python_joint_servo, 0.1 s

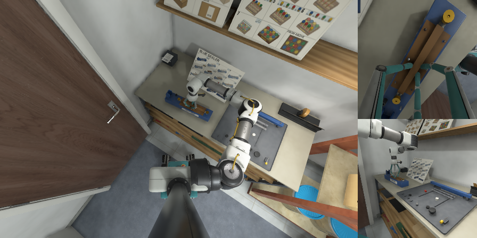R joints 79 35 -91 83 -100 82 78, 558 -120 73, 0 -2 -100, -87 49 -1, 22, tips 0 -22 199, 13 8 198, -13 8 198. Torso joints 405. Base. Camera 46 -9 1104, 36 -1 -93, -3 -100 0
arm.servo_j([1.380, 0.617, -1.585, 1.456, -1.738, 1.434, 1.367])
arm.gripper.move(0.022)
arm.move_thumb(0.000, -0.022, 0.199)
arm.move_index(0.013, 0.008, 0.198)
arm.move_middle(-0.013, 0.008, 0.198)
torso.move(0.405)
base.move(0.000, 0.000, 0.000)

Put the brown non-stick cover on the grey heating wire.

arm.gripper.move(0.025)
arm.move_index(0.015, 0.009, 0.198)
arm.move_middle(-0.015, 0.009, 0.198)
